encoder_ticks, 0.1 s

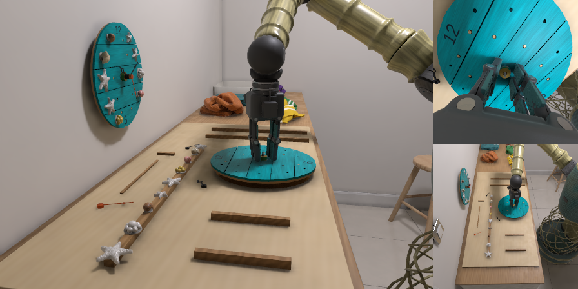R joints 132 34 50 121 -65 -63 -26, 609 -95 61, 0 0 -100, -100 -8 0, 27. Torso joints 472. Base. Camera 775 709 317, -6 -96 -28, -100 6 -1
3545,2430,2611,3421,1306,1333,1754,27,472,0,0,2048

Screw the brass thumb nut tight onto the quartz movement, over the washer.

3511,2453,2654,3421,1283,1301,1461,28,472,0,0,2048
